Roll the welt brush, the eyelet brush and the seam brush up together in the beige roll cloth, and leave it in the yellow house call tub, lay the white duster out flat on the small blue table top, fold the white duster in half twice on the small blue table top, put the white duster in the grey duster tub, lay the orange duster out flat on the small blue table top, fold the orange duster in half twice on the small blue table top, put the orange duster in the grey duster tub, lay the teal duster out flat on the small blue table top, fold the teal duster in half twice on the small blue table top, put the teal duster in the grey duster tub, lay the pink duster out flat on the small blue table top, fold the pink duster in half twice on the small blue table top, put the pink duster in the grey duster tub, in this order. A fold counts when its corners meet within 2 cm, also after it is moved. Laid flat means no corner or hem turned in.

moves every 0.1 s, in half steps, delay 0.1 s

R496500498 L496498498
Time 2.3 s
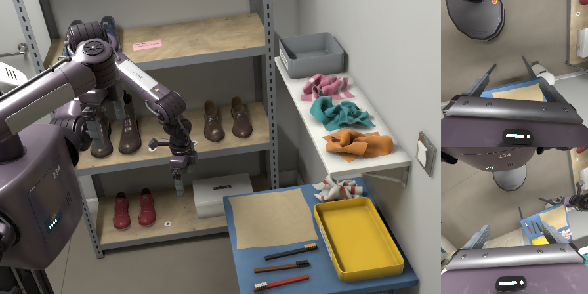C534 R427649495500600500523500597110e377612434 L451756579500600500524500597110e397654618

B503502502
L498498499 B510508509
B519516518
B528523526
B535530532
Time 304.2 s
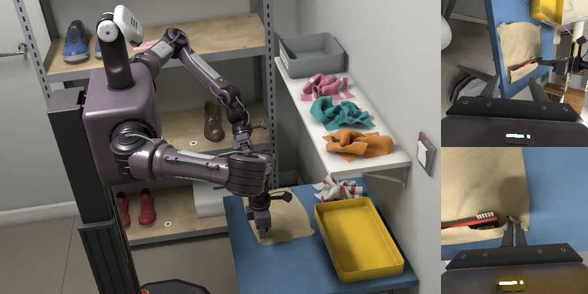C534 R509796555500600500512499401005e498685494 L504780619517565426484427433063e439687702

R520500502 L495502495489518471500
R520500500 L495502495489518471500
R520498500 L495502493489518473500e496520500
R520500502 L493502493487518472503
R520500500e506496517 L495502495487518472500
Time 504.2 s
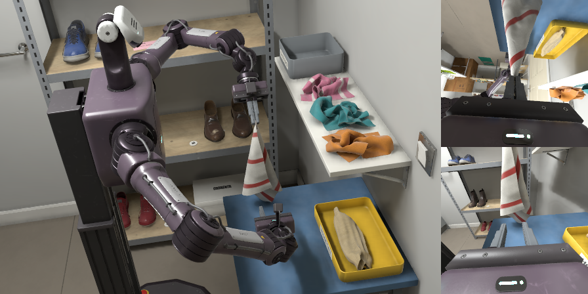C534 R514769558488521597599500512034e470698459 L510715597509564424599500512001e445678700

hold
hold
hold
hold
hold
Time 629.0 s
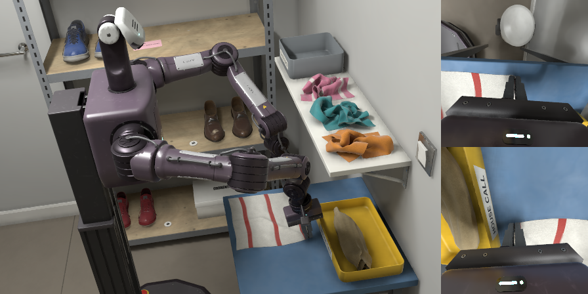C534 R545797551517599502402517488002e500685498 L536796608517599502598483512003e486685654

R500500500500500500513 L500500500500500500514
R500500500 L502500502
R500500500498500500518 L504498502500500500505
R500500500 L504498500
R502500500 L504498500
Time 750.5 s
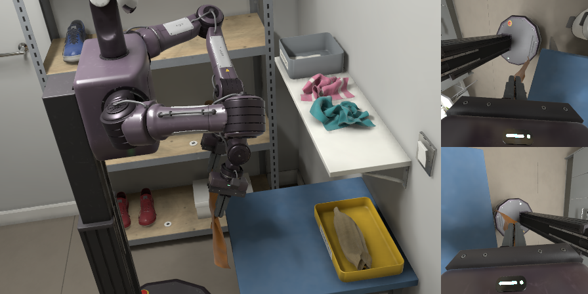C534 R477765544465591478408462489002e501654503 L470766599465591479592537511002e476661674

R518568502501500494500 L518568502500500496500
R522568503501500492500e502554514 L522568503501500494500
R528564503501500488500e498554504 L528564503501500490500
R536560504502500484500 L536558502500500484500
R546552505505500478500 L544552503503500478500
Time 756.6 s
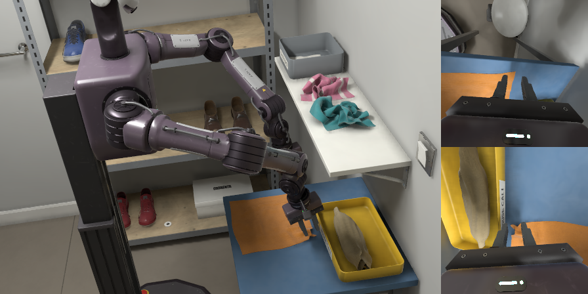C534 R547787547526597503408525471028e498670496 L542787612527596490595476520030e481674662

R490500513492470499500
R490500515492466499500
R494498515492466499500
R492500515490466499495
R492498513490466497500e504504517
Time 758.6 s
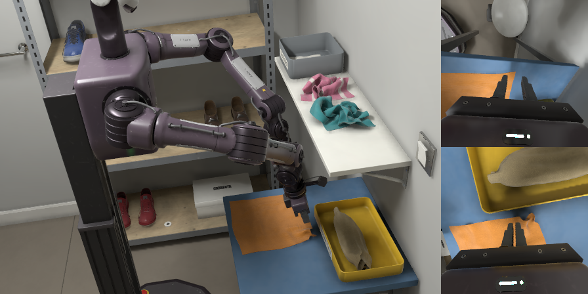C534 R545791564524597506508504400004e501674510 L542787612527596490595475520030e481674662

R501510512494472499500e501516524
R501512510496478500500e498516518
R499514506498486500500e496520514
R498516502
R498518500
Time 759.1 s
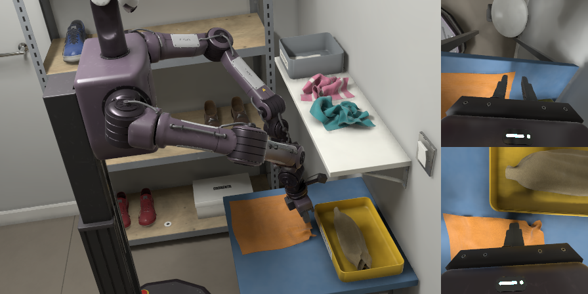C534 R546795566523597506526500403000e500678513 L542787612527596490595475520030e481674662

R498518500
R498510500
hold
hold
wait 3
R498498500498498498500
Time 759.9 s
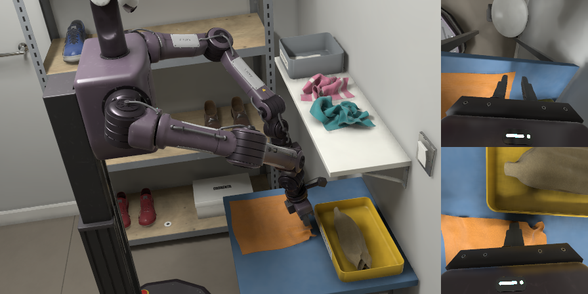C534 R546798566523597506525500403000e500680514 L542787612527596490595475520030e481674662

R496500500
R496500500500500500500
R498502498
hold
R498502498500500500514
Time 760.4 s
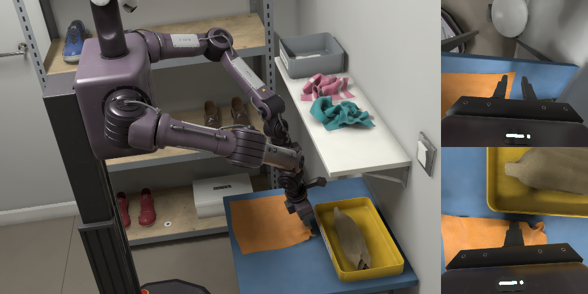C534 R546798566524597506526500403000e500680514 L542787612527596490595475520030e481674662

hold
hold
hold
hold
R496498498
R496498496500500500514
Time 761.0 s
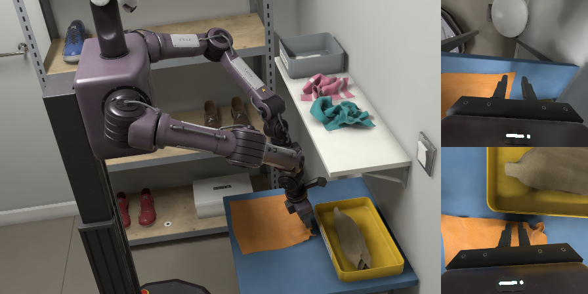C534 R546798566524597506526500403014e500680514 L542787612527596490595476520030e481674662

R501500490
R502500484500500500515
R502502482
R502502484500500500515
R502502482
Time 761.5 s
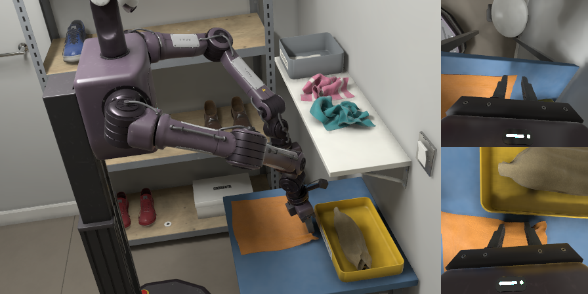C534 R547798563523597506526500403055e500679512 L542787612527596490595475520030e481674662

R502502482500500500514
R502502482
R502502482500500500513
R502502482
R504502482
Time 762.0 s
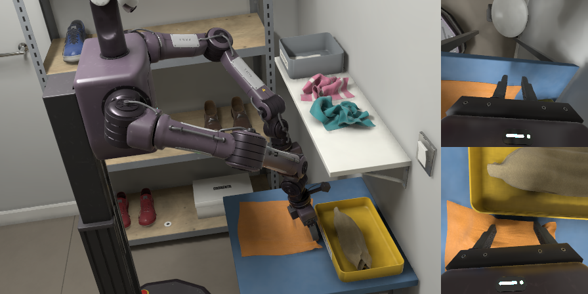C534 R548798559523597506526500403081e499679509 L542787612527596490595475520030e481674662

R504502480
R502502484
hold
hold
hold
R498494496500500500493
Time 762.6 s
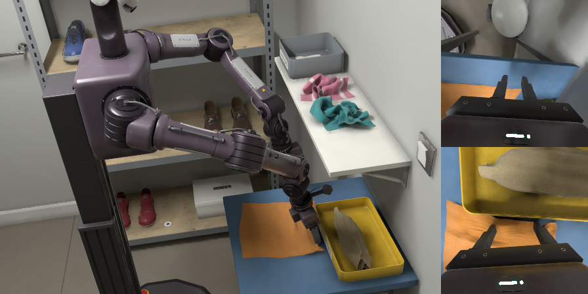C534 R549798557523597506526500403081e499679508 L542787612527596490595475520030e481674662

R497488494500500500490e499502492
R496478496
R495472491500502498471
R492468483500504496500
R485472470500506496463
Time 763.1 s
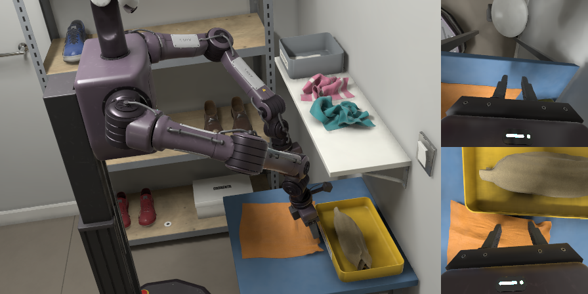C534 R548792554525597506524500403046e499675502 L542787612527596490595475520030e481674662

R486476466500508496500
R486484468500510496500
R492490481
R497496494
hold
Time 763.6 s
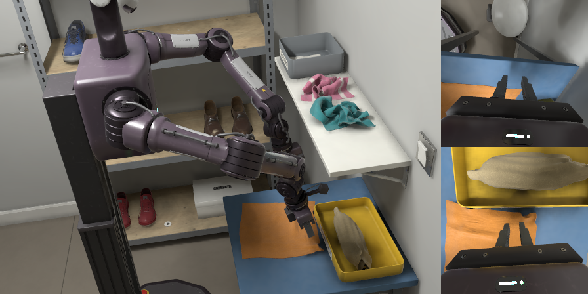C534 R546789547528596505519499402020e497672495 L542787612527596490595475520030e481674662

hold
R501500492500502500494 L503500490500490498494
R506502483500504502490 L511500479498480498490
R511506475502504502500 L518500470498472496500
R515508472502504502488 L524500467500466496485
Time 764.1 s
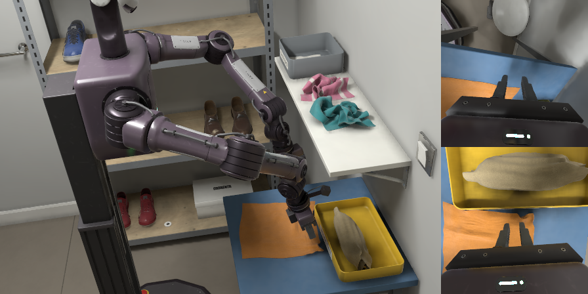C534 R547790544527596504517500401010e497673494 L545787608530595493591474533030e482677658

R515508472500504504500 L523504462498464496500
R515506474500506504493 L522504464498464496490
R513508477 L520504466498464496500
R511508477500504502500 L520504466498464496500
R506510485 L515508472496470498500e503518440
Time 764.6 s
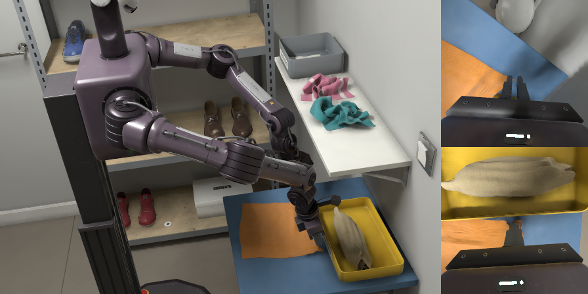C534 R552792537524597503512501401000e496675493 L552789598534594503573472562010e484684644

R503510492 L509510479496478498497
R500512498 L508514483496482498500
R500512500 L504520484494484499500
R498512500 L503520488494488499500
R498512500 L503518490496490500495
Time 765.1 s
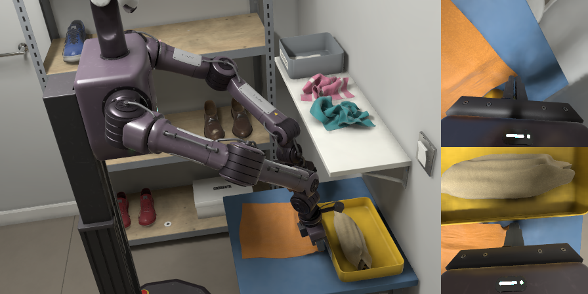C534 R553796536523597503512501401000e496677495 L554794593534594504561474575004e483689634

R498508502 L501514492496492500500
R500504500 L498510496
L498502502498498498500
L496498502
hold
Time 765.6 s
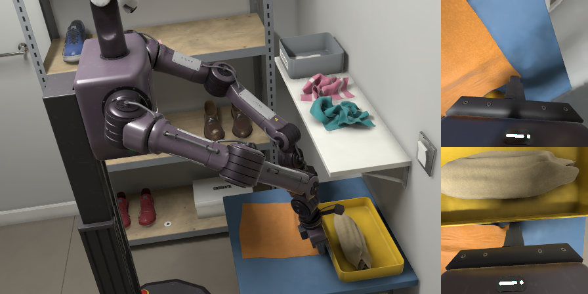C534 R553798535524597503512501401000e496678495 L555797591535594504557476578000e482691631

hold
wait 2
L498496504
L497496506
hold
hold
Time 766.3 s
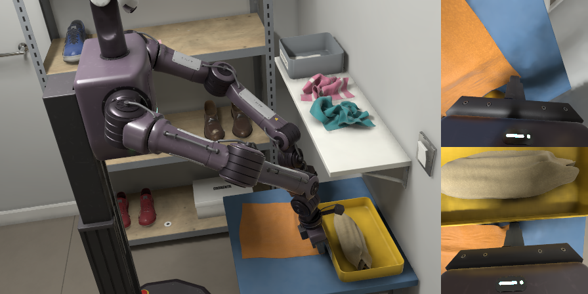C534 R553798535524597503512501401000e496678495 L555797592534594504557476578000e482691631

hold
L496498500
L496500500500500502500
L498502500
L498502500
L498502500
L498504502
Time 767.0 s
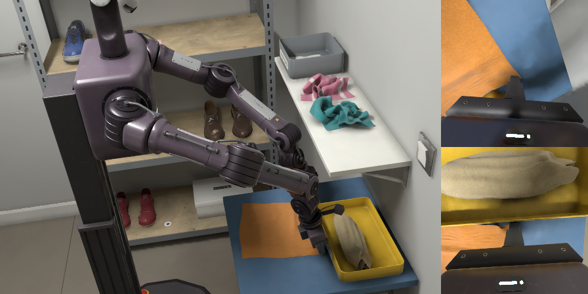C534 R553798535524597503512501401000e496678495 L555797591534594504558476578000e482691629

R498500502 L496502504
L493502507
L488504515
L484504520
L481504526
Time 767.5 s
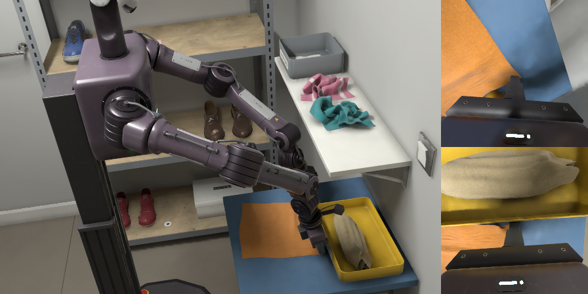C534 R553798535524597504512501401000e496678496 L554797592534594504558476578000e482691633

L478506530
L478506532
L478506534
L477508538
L475508537
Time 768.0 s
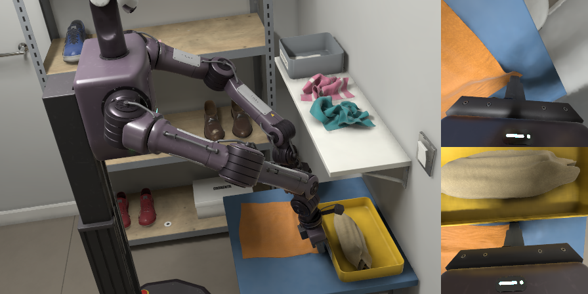C534 R553798536524597504512501401000e496678496 L550797598534594503558477578000e482690643

L476508535
L478510534
L480510530
L481510524
L486510518
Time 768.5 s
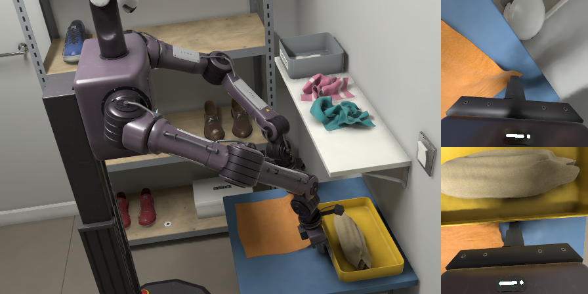C534 R553798535523597503512501401000e496678496 L546797605534594503557476578000e480690651

hold
L491508509
R498498502
hold
hold
R488482503498500498510 L491496505502498502510
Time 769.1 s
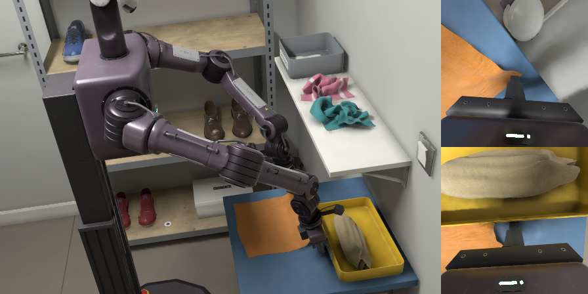C534 R553798535524597503512501401000e496678496 L545797606534594503557476578000e480690652

R475466505498500498513 L490484503502494504513
R465460508 L495474495500492502500
R455466509500502500517 L495472491498490502517
R448474514500502502500 L495478487496486502500
R442482517497500506505 L498486486494482501517
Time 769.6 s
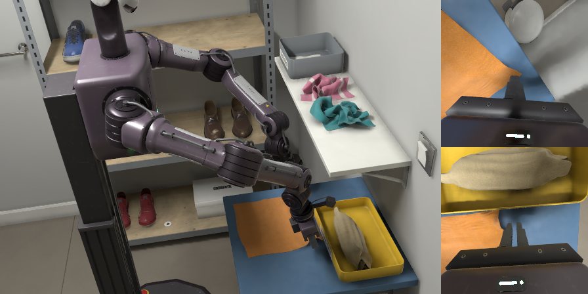C534 R545790537524597503511500401017e495672488 L544792605532595505552478582012e480688652

R435484521497500508500e502490500 L498492480494480501500
R429488524499500508504e502492500 L499494478494478503504
R426492528499500508500e502498502 L499494474492476501500
R424492529499500510503e503502506 L499494472492474501500
R428494532499500508500e505506513 L500496470492476501500
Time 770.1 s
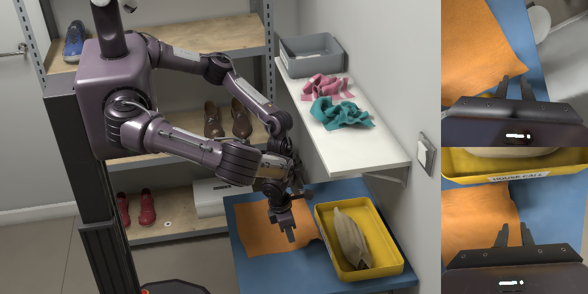C534 R526787544518598501511499401028e495671488 L544790599529596505534485593026e481691646

R438498531499500506500e506508517 L499498476492478499500
R461500520 L500498486
L498500496498496500503
hold
hold
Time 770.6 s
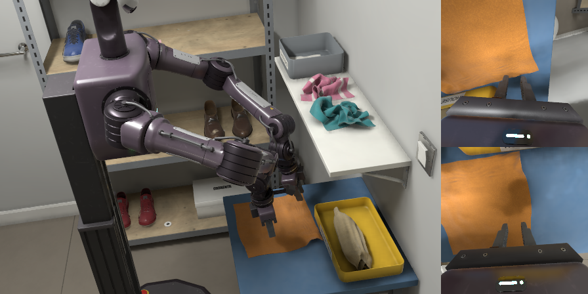C534 R516787549514599501511500401028e495672489 L545790594528596504521489597026e481692643

hold
hold
hold
R465504520500500504500 L504494482496488500500
R435510541499498508503 L508492463492478499500
R425514552499498506500 L505498456490474499500
